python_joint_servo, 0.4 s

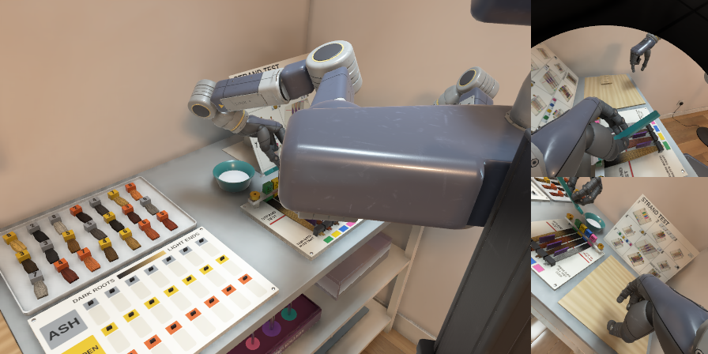R joints -34 63 44 68 -7 -101 -62, 590 -12 147, -1 0 -100, 47 88 0, 21, tips 15 22 125, 15 72 126, 6 43 74, -10 40 66, -21 39 59. L joints 4 100 114 75 -78 -115 -94, 455 304 162, -34 -53 -78, -83 56 -2, 9, tips 15 -33 124, 24 -56 126, 6 -57 125, -10 -43 56, -22 -42 51. Torso joints 541. Base. Camera -406 243 692, 82 10 -56, 14 -99 3
right.servo_j([-0.587, 1.105, 0.761, 1.186, -0.127, -1.763, -1.075])
right.gripper.move(0.021)
right.move_thumb(0.015, 0.022, 0.125)
right.move_index(0.015, 0.072, 0.126)
right.move_middle(0.006, 0.043, 0.074)
right.move_ring(-0.010, 0.040, 0.066)
right.move_little(-0.021, 0.039, 0.059)
left.servo_j([0.066, 1.746, 1.986, 1.308, -1.369, -2.002, -1.635])
left.gripper.move(0.009)
left.move_thumb(0.015, -0.033, 0.124)
left.move_index(0.024, -0.056, 0.126)
left.move_middle(0.006, -0.057, 0.125)
left.move_ring(-0.010, -0.043, 0.056)
left.move_little(-0.022, -0.042, 0.051)
torso.move(0.541)
base.move(0.000, 0.000, 0.000)

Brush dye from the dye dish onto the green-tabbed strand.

right.servo_j([-0.587, 1.106, 0.761, 1.185, -0.127, -1.763, -1.075])
right.move_little(-0.021, 0.039, 0.060)
left.servo_j([0.045, 1.735, 2.128, 1.389, -1.454, -1.898, -1.754])
left.gripper.move(0.000)
left.move_thumb(0.019, -0.051, 0.118)
left.move_index(0.022, -0.045, 0.122)
left.move_middle(0.006, -0.050, 0.121)
left.move_ring(-0.011, -0.043, 0.056)
